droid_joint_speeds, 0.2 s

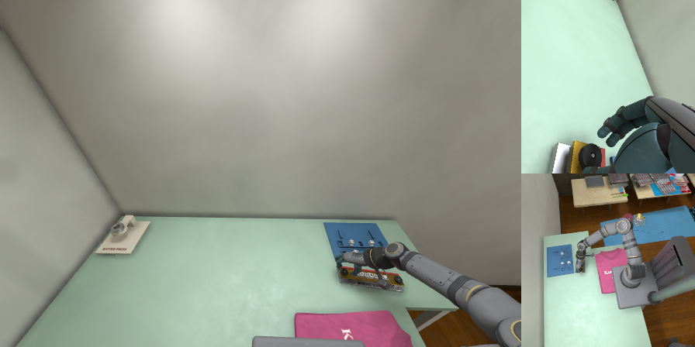R joints 89 62 58 109 -21 39 -84, 404 -157 856, 0 0 -100, 59 81 0, 33, tips 13 17 104, 20 62 105, 5 62 105. Torso joints 587. Base. Camera 27 161 1576, 81 3 -58, 3 -100 0

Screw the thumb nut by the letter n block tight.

[-0.04, 0.07, -0.07, -0.03, -0.04, -0.05, -0.03, 0.57, 0.000, 0.000, 0.000, 0.000, 0.000, 0.000, 0.000, 0.000, 0.000, 0.000, 0.000, 0.000, 0.00]
